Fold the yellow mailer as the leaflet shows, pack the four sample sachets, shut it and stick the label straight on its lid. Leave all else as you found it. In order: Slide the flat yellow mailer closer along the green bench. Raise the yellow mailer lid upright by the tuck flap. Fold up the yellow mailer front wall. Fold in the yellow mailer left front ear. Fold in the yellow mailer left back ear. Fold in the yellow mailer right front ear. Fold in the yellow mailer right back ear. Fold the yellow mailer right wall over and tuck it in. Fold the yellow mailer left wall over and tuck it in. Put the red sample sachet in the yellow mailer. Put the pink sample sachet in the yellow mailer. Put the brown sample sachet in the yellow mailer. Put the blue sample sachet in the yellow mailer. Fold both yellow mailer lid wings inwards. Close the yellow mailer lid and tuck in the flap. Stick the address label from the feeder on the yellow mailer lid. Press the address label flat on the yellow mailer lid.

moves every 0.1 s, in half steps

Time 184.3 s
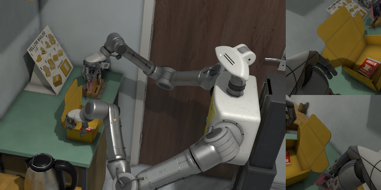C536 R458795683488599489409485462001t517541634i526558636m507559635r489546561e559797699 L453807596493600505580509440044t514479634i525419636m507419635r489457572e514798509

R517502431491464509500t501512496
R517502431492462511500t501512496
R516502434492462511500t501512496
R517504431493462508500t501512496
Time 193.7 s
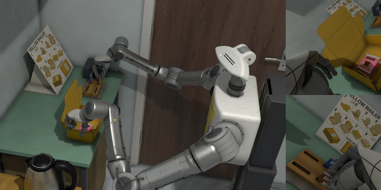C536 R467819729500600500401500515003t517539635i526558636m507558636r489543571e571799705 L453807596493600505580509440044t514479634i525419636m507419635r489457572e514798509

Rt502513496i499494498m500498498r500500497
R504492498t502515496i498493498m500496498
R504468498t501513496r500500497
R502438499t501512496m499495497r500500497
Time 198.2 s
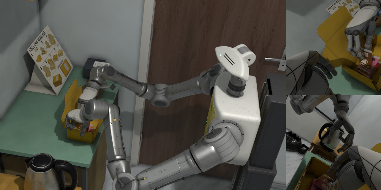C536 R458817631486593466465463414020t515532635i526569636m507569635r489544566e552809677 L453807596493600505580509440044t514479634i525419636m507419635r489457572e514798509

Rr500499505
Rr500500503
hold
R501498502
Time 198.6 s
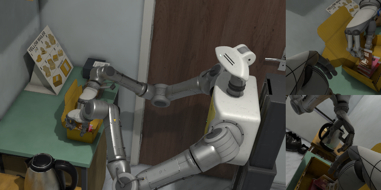C536 R458817631486593466465463414021t515532635i526570636m507569635r489543571e552809677 L453807596493600505580509440044t514479634i525419636m507419635r489457572e514798509

R496504509503498501500
R494508517506498499500
R497514524507500496500
R504518528505502497500
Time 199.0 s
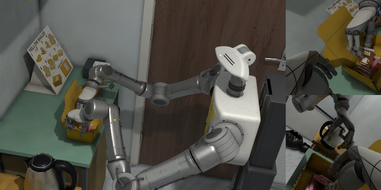C536 R457819633487594468466465413021t515532635i526570636m507569635r489543571e551808678 L453807596493600505580509440044t514479634i525419636m507419635r489457572e514798509

R509520529504500500500
R509522529504500500500
R508522527505500497500
R507518526507500496500
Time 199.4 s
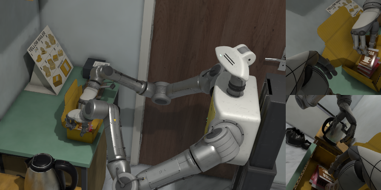C536 R458823639488595471465469412021t515532635i526570636m507569635r489543571e553808680 L453807596493600505580509440044t514479634i525419636m507419635r489457572e514798509

R506502524511502496500
R505480522515506494500
R509446516520514491500
R514424513522522490500
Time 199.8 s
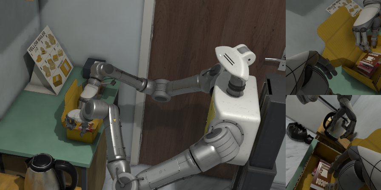C536 R459821645492598481459480411021t515532635i526570636m507569635r489543571e553805684 L453807596493600505580509440044t514479634i525419636m507419635r489457572e514798509

R517422523518530492500
R518436540514536492500
R517460559508538493500e515494524
R514474570504540495500 L502498499
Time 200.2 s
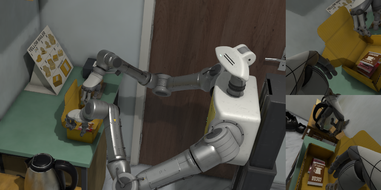C536 R462809652494600493441491420021t515532635i526570636m507569635r489543571e554801689 L453807596493600505580509440044t514479634i525419636m507419635r489457572e514798509

R511484578504540495500
R510486584504540495500
R502488590503540496500
R496490596503540496500
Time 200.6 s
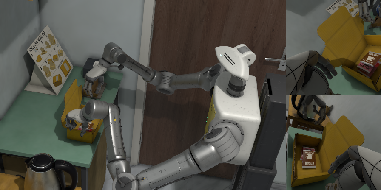C536 R464806671496600496418495442021t515532635i526570636m507569635r489543571e560801695 L453807596493600505580509440044t514479634i525419636m507419635r489457572e514798508

R488494603503540496500
R485494604504540498500
R482494608504540498500
R482494608502540499500
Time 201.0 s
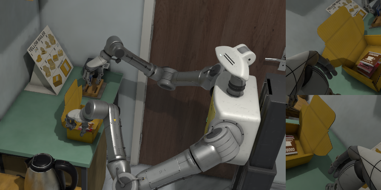C536 R461805693498600498405497468021t515532635i526570636m507569635r489543571e561797700 L453807596493600505580509440044t514479634i525419636m507419635r489457572e514798508

R482494608502540499500
R481494606504540498500
R481494606504540498500
R482498604504540498500
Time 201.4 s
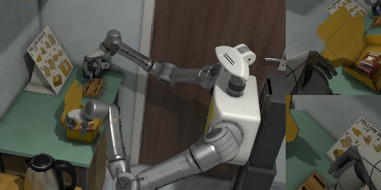C536 R457804715500600498400500496021t515532635i526570636m507569635r489543571e560791703 L453807596493600505580509440044t514479634i525419636m507419635r489457572e514798508

R484516591504534498500
R489536570504526500500
R494530540503516501500
R500512512
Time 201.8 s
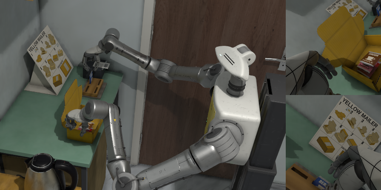C536 R455810731501600499401501515021t515532635i526570636m507569635r489543571e557788703 L453807596493600505580509440044t514479634i525419636m507419635r489457572e514798508

hold
hold
hold
hold
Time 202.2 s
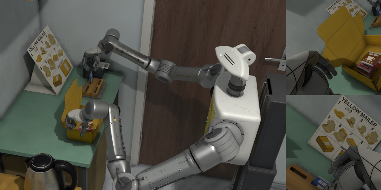C536 R454810731500600500401501515021t515532635i526570636m507569635r489543571e558788703 L453807596493600505580509440044t514479634i525419636m507419635r489457572e514798508

R501500497
hold
hold
hold
R503518496
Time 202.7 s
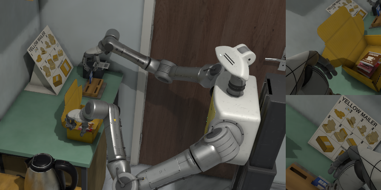C536 R454810731500600500401501515021t515532635i526570636m507569635r489543571e558788703 L453807596493600505580509440044t514479634i525419636m507419635r489457572e514798508

R503538496
R503546496
R501536497
R502520499
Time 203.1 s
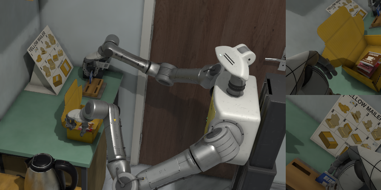C536 R454819731501600499401501515021t515532635i526570636m507569635r489543571e559792702 L453807596493600505580509440044t514479634i525419636m507419635r489457572e514798508

R504506498
hold
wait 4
R502494499
hold
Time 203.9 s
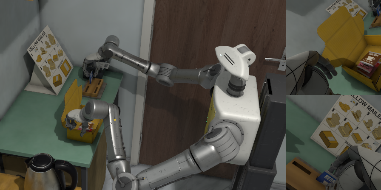C536 R454819731500600500401501515021t515532635i526570636m507569635r489543571e559793701 L453807596493600505580509440044t514479634i525419636m507419635r489457572e514798508

hold
hold
Rt501505500i500494500m500496500
Rt501507500i500492500m500495500
Ri500492499m500495500
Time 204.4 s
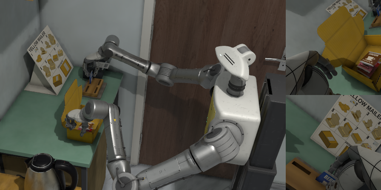C536 R454819731500600500401501515016t516534635i526567636m507567636r489543571e559792701 L453807596493600505580509440044t514479634i525419636m507419635r489457572e514798508

Rt501506500i500492499m500495500
Rt501505500i500493500m500495500
Rt501506500i500494500m500494500
Rt500501499i499500499m500494500
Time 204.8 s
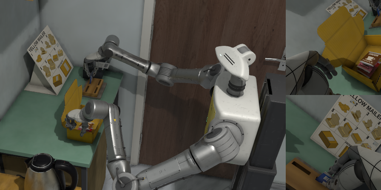C536 R454819731500600500401500515003t517540635i527559637m507560636r489543571e559792702 L453807596493600505580509440044t514479634i525419636m507419635r489457572e514798508

Rt501505498i499495498m500499499
Rt501510497i498494498m499498498r500500499
Rt502515495i498492497m499497497r500500497
R503482496t502515495i498492497
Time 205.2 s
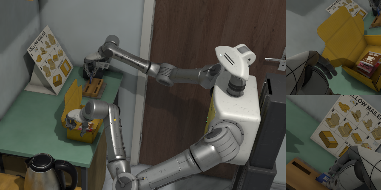C536 R454819731500600500401500515001t517540635i526557636m506558635r489544570e559792701 L453807596493600505580509440044t514479634i525419636m507419635r489457572e514798508

R503456496t501514495r500500497
R502424499t501513496m500496498r500500497
R502400499t501513496m500495498r500500497
R504398482501494502500t501513496r500500497
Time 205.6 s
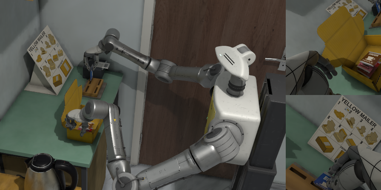C536 R454806731500600500401500515001t517541635i527557636m507559635r489544566e557787703 L453807596493600505580509440044t514479634i525419636m507419635r489457572e514798508

R507414459497486504500t501513496r500501497
R512444434497474506500t501513496r500501497
R513474420495466507500t501513496
R516496409493462508500t501513495r500501498
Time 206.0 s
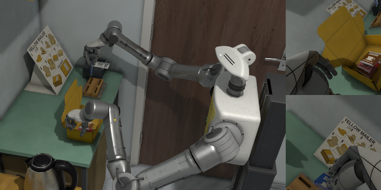C536 R456794720496600498400496500001t517541635i527557636m507559635r489545562e558786704 L453807596493600505580509440044t514479634i525419636m507419635r489457572e514798508

R514502405491462509500t501513495
R517502406492462511500t501513495r500501499e506536483
R515502407492462511500t501512496r500501499e502534478
R516504404491462509500t501512496
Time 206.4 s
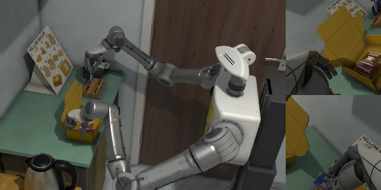C536 R458795701490599492404488474001t517541634i527557636m507559635r489546561e560793702 L453807596493600505580509440044t514479634i525419636m507419635r489457572e514798508

R514502405493460508500t500512496
R514502405493460508500t500512496
R515502407491462509500t500512496
R515502407491462509500t500513496
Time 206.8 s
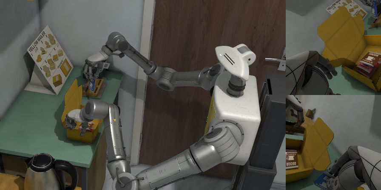C536 R460795685487598486414482453001t517541634i527557636m507559635r489546560e560798698 L453807596493600505580509440044t514479634i525419636m507419635r489457572e514798509

R515502407492460511500t500513496
R513504404492460511500t500513496
R510506403491462509500t500513496
R503510402491462509500t500513496e475516459
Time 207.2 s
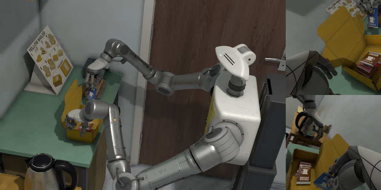C536 R463796663484596477433473431001t517541635i527557636m507559635r489546560e559802693 L453807596493600505580509440044t514479634i525419636m507419635r489457572e514798509

R497516399493462508500t500513496e469514453
R489526397494462510500t500513495e465512449
R481532396494464510500t500513495
R480542410493470508500t500512496
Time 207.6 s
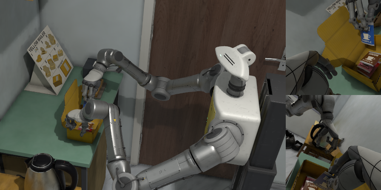C536 R461801643485594469456466417001t517541634i527557636m507559635r489546560e552804684 L453807596493600505580509440044t514479634i525419636m507419635r489457572e514798509

R485556431496480505500t500512496
R493560458497488504500t500512496
R498554480t500513496
R501538493t500513496
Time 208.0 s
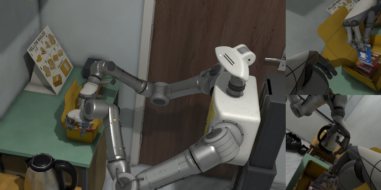C536 R458813633486593465466463414001t517541634i527557636m507559635r489546560e551808678 L453807596493600505580509440044t514479634i525419636m507419635r489457572e514798509

Rt500513496
Rt500513496
Rt500513496
Rt500513496
Rt500513496
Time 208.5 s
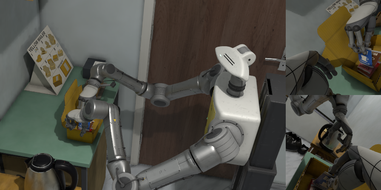C536 R458815632486593465465463414001t517541635i527557636m507559635r489546560e552809677 L453807596493600505580509440044t514479634i525419636m507419635r489457572e514798508

Rt500513496
R503500501t500513496
Rt500513496
Rt500513496
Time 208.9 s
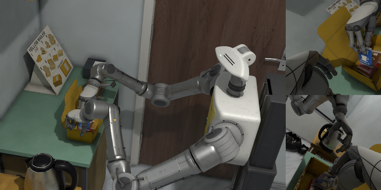C536 R458815633486593465465463414001t517541635i527557636m507559635r489546560e552809677 L453807596493600505580509440044t514479634i525419636m507419635r489457572e514798509

Rt500513496
Rt500513496
Rt500510497i498494498m500496498
Rt500503499i499498499m500499499
Rt500499500i500501500m500501500
hold
Ri500501500m500501500
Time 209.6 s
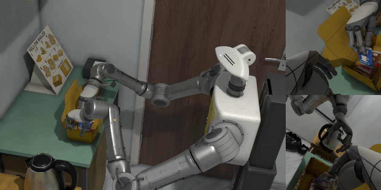C536 R458815633486593466465463414004t517540635i527559636m507560635r489546560e552809677 L453807596493600505580509440044t514479634i525419636m507419635r489457572e514798509

Rt500499500i500501500m500501500
Rt500497500i500503500m500503500
Rt499494499i500508499m500506500r500499503
Rt499493499i499510499m500509500r500498506
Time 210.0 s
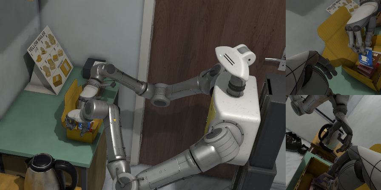C536 R458815633486593466465463414010t516537635i527562636m507564635r489546561e552809677 L453807596493600505580509440044t514479634i525419636m507419635r489457572e514798509

Ri499507500m500506500r500497507
Rm500502500r500499506
Rr500500505
R500498500
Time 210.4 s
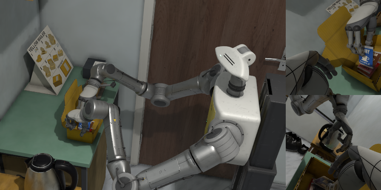C536 R458815633486593466465463414021t515532634i526569636m507569635r489544568e552809677 L453807596493600505580509440044t514479634i525419636m507419635r489457572e514798509

R496502509504500498500r500500502
R494508517506500499500t500501500
R497514524506500499500
R505518525505500497500
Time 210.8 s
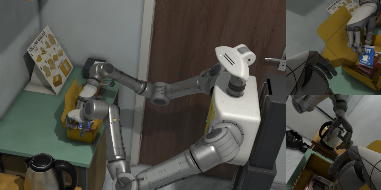C536 R457817635487594468465465413021t515532634i526569636m507569635r489544571e551807678 L453807596493600505580509440044t514479634i525419636m507419635r489457572e514798509

R508520527505500497500
R508520527
R508520527504500500500
R507520526506500499500
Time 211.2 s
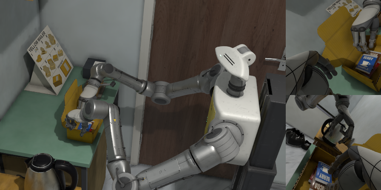C536 R458822642488595471465469412020t516532634i526569636m507569635r489544571e553808681 L453807596493600505580509440044t514479634i525419636m507419635r489457572e514798508

R506510524510502497500
R506494524513504495500
R507462517518510492500
R509436511522518490500
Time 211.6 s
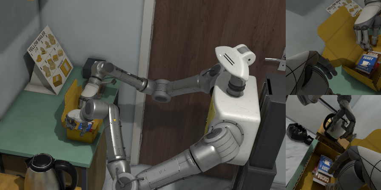C536 R460821647491598480461478411020t516532634i526569636m507569635r489544571e553805684 L453807596493600505580509440044t514479634i525419636m507419635r489457572e514798508

R514428513519526489500
R517438527516532491500e500484516
R518456545511536494500
R514472559506538494500
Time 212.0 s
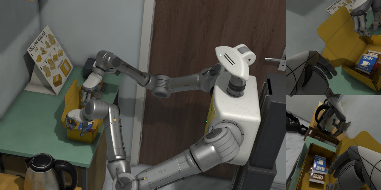C536 R462810652494599492444490418020t516532634i526569636m507569635r489544571e554802688 L453807596493600505580509440044t514479634i525419636m507419635r489457572e514798509

R512482564503538496500
R511486560500538496500
R510490552495538496500
R509492541493538495500 L502498499502498499500
